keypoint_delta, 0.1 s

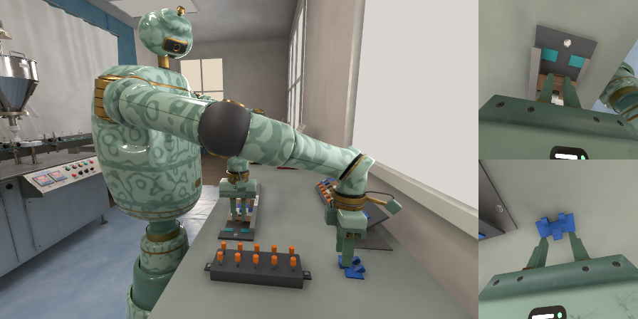R 239 329 462, 1 100 0, -19 1 -98, 42. L -7 328 654, 0 100 2, -99 0 13, 19. Base. Camera 365, 0 21 98, 100 2 0

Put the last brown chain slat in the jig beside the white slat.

R500510501500500500500500500 L502504506509501499493501502 B500500500
